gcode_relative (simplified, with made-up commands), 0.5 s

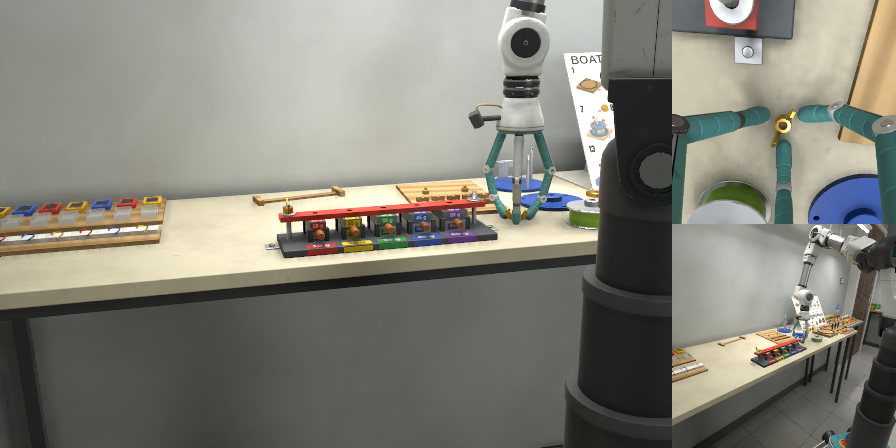R 201 -494 12, 0 1 -100, 12 -99 -1, 30, tips 0 -21 200, 19 11 199, -19 11 199. Base. Camera 25 737 342, 37 -89 -27, -92 -38 -3

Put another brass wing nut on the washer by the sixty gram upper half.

G91 G1 X0.0 Y0.0 Z0.0 A0.0 B0.0 C0.0 S13.8
M100 (thumb) 0.0 9.8 0.1
M100 (index) -6.6 -3.5 0.0
M100 (middle) 7.4 -3.7 0.0
